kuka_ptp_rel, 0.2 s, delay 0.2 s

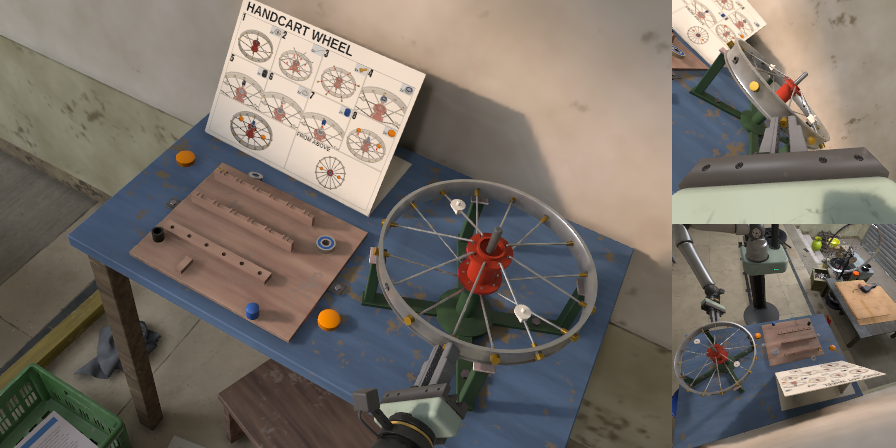R joints 90 77 49 116 -67 -46 108, 550 -298 129, 100 5 0, 3 -63 78, 12. Torso joints 549. Camera 37 -334 916, 61 26 -75, 48 -87 9

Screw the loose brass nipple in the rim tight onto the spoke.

GRIP(27.2)
